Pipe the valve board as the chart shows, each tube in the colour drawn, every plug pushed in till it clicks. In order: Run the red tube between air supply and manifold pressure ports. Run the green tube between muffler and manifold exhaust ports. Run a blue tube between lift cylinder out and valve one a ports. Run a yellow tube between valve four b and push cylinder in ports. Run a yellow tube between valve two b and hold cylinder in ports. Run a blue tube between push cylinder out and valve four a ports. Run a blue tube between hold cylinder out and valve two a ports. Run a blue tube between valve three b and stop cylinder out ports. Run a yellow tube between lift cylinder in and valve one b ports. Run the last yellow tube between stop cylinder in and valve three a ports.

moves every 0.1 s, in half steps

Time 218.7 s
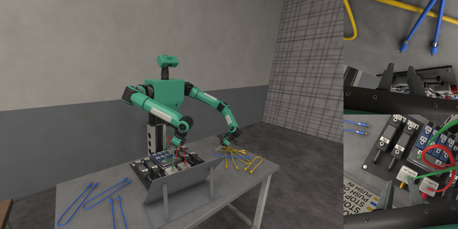C516 R500621465467590530535482592028e439542490 L592662545435575510486500401028e625594630

L518486498503500529500
L515488500503500522500
L510490499503500516500
L506494500501500510500
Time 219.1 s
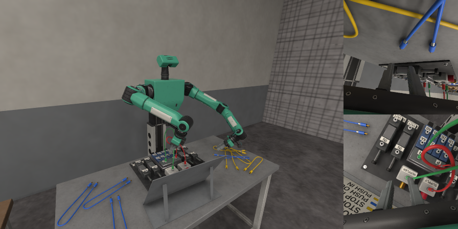C516 R500621466467590530535482592028e439542490 L595660544424564511486500401028e622596627

hold
hold
hold
L495510504502506499500
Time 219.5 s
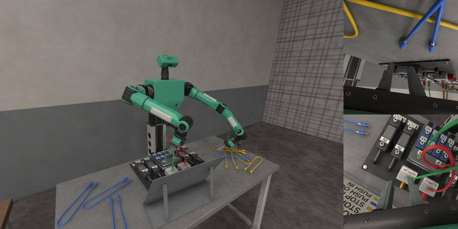C516 R500621466467590530535482592028e439542490 L595660544423563511485500401028e622597626

L493522504502512499500
L490532503500516500500
L490536503500516500500
L493536504500514500500
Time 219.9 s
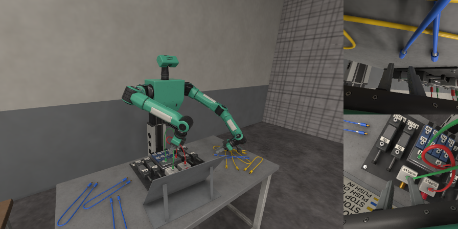C516 R500621465467590530535482592028e439542490 L593668545425563520474500403028e618599620

L495534504499510498500
L497530503
L497526503
L499516503
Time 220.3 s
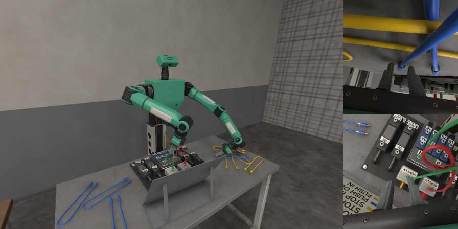C516 R500621466468590530535482592028e439542490 L593674545426563522471500404028e615602617

hold
hold
hold
L499496503500500500472
hold
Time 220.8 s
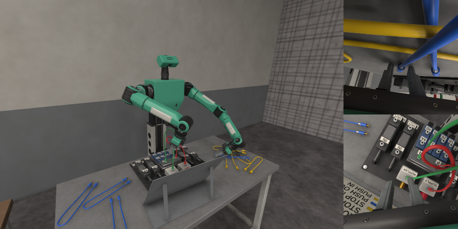C516 R500621466468590530535482592028e439542490 L593674545426563522471500404017e614602616

L499498503
hold
L501492502
L503482501
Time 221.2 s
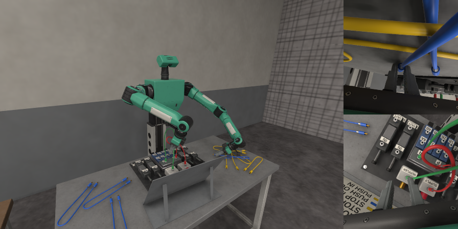C516 R500621465468590530535482592028e439542490 L593673545426563522471500404013e614602616

L504470501
L504460501
L505452503
L507448502
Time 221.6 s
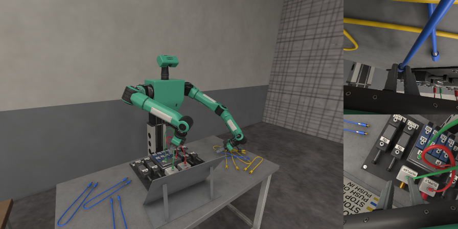C516 R500621466467590530535482592028e439542490 L595665545426563522471500404013e618599618

L513440500
L516432499500498500500
L522420497498496501500e523462505
L528412495496496501500
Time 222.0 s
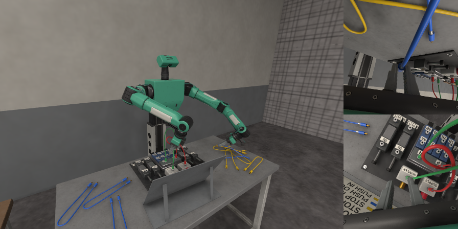C516 R500621465467590530535482592028e439542490 L599650544425563520473499404013e622592621

L534406494494496500500
L537404492494496500500
L540404494494494500500
L546406492491492499500
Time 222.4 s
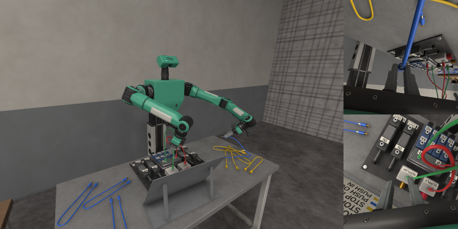C516 R500621466467590530535482592028e439542490 L608629542425565514477494403013e627583624

L548408491491492499500
L549408489491492499500
L546412488489492499500
L541416489489490499500
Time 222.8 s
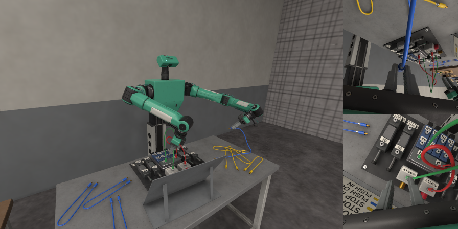C516 R500621466467590530535482592028e439542490 L618610539425566504483487402013e630575625

L535422491489490499500
L531426490489490499500e505464496
L524428490491490499500
L520428490491492499500
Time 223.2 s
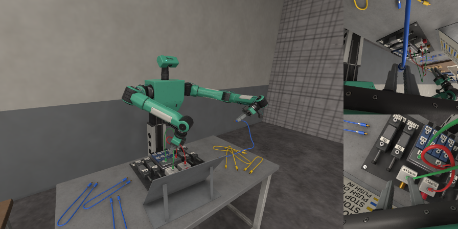C516 R500621466467590530535482592028e439542490 L625595537425566494491480402013e632567627

L510430491492492500500
L500434494492492500500
L492440494494492500500
L486444496494494500500
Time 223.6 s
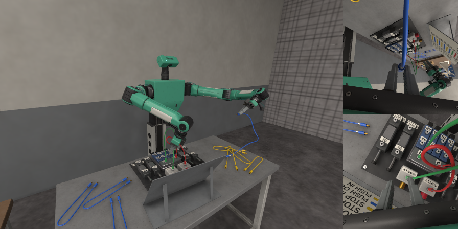C516 R500621466467590530535482592028e439542490 L625582534426566486496475403013e633563628

L480446498494494500500
L478446496496494501500
L475448495496494501500
L474448496
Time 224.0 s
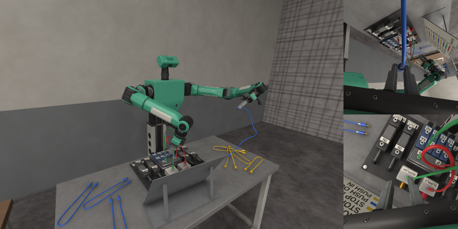C516 R500621466467590530535482592028e439542490 L621571533426565481500472404013e633559630

L470444499498496501500
L468438498501494502500
L462436499503494501500e499472490
L452438500505496503500e496468489
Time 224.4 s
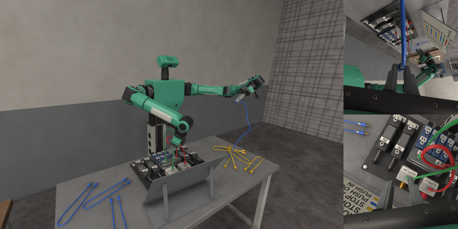C516 R500621466467590530535482592028e439542490 L614558532427565479504473404013e633555630

L444450503508496504500
L437468505508498504500
L433478506509498503500
R499498503 L431476507511498503500
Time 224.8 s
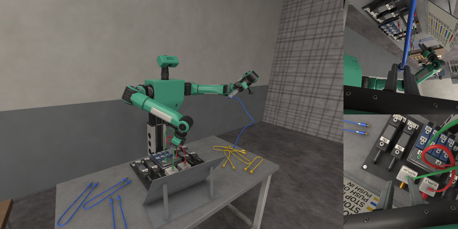C516 R500621466467590530535482592028e439542490 L600551533425564482507480402013e633551629

L425478509514500504500
L418484511514500504500
L416502512514500504500
L422526512511500503500
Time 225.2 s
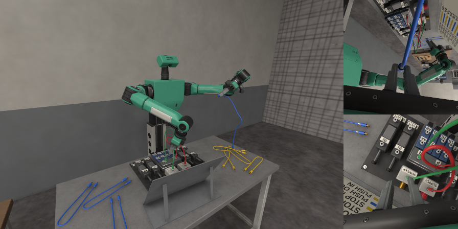C516 R500621466467590530535482592028e439542490 L583550535424564488507491401013e633551627

L430540511511502503500
L437538511509502503500
L443530512509502501500e497510490
L449526510507500502500e497504490
